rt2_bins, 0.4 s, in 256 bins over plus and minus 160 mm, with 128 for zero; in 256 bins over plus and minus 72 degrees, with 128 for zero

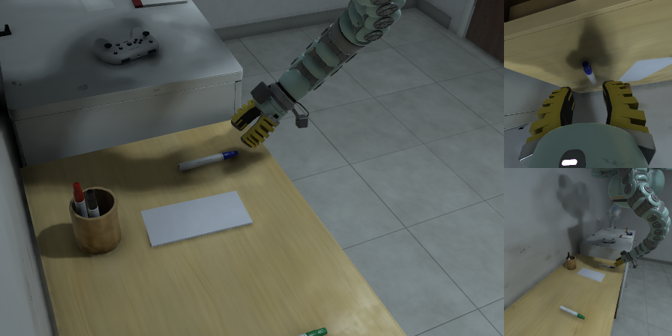R 130 -30 815, -5 -74 -67, 100 -7 0, 43. Camera 998 -461 1553, -67 35 -66, 42 90 5

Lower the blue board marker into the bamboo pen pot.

0 126 103 97 129 128 128 188
